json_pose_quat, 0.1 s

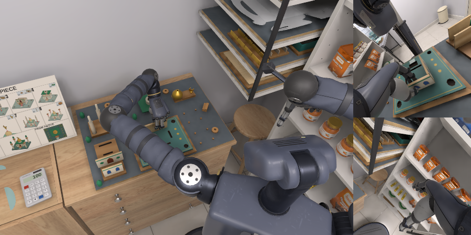R 330 0 444, 0 0 -100, 87 -50 0, 96, tips 15 -12 123, 21 106 124, 4 106 125, -13 107 122, -28 104 102. L 369 490 79, -8 3 -100, 64 77 -3, 15, tips 15 -31 125, 24 -60 126, 6 -61 125, -10 -42 57, -22 -41 52. Base. Camera -282 148 1077, 57 21 -79, 38 -93 2
{"right": {"position": [0.330, 0.000, 0.444], "rotation": [0.001, 0.865, 0.501, 0.001], "gripper": 0.096, "thumb": [0.015, -0.012, 0.123], "index": [0.021, 0.106, 0.124], "middle": [0.004, 0.106, 0.125], "ring": [-0.013, 0.107, 0.122], "little": [-0.028, 0.104, 0.102]}, "left": {"position": [0.369, 0.490, 0.079], "rotation": [0.043, -0.341, -0.939, 0.002], "gripper": 0.015, "thumb": [0.015, -0.031, 0.125], "index": [0.024, -0.060, 0.126], "middle": [0.006, -0.061, 0.125], "ring": [-0.010, -0.042, 0.057], "little": [-0.022, -0.041, 0.052]}, "base": [0.000, 0.000, 0.000]}

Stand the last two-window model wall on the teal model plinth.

{"left": {"gripper": 0.018, "thumb": [0.015, -0.030, 0.125], "index": [0.024, -0.063, 0.126], "middle": [0.006, -0.062, 0.125], "ring": [-0.010, -0.041, 0.061], "little": [-0.021, -0.040, 0.056]}}
